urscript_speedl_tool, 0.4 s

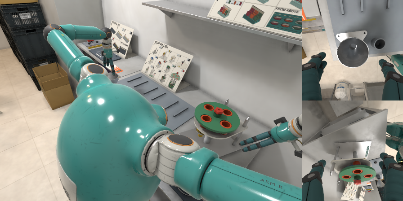R 432 496 405, -17 90 40, -93 -1 -37, 126, tips 0 -75 146, 12 74 147, -12 74 147. L -262 556 1046, -1 100 0, 52 0 -86, 126, tips 0 74 145, 12 -72 147, -12 -72 147. Base. Camera 748, 3 62 79, 100 -4 0

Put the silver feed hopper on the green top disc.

speedl(in_tool([0.000, 0.000, 0.000, 0.00, 0.00, 0.00]), a=5) # right
rq_move(0) # right
set_thumb([0.000, 0.000, 0.000]) # right
set_index([0.000, 0.000, 0.000]) # right
set_middle([0.000, 0.000, 0.000]) # right
speedl(in_tool([0.002, 0.002, 0.041, 0.00, 0.00, 0.00]), a=5) # left
rq_move(0) # left
set_thumb([0.000, 0.000, 0.000]) # left
set_index([0.000, 0.000, 0.000]) # left
set_middle([0.000, 0.000, 0.000]) # left
set_base([0.000, 0.000, 0.000])
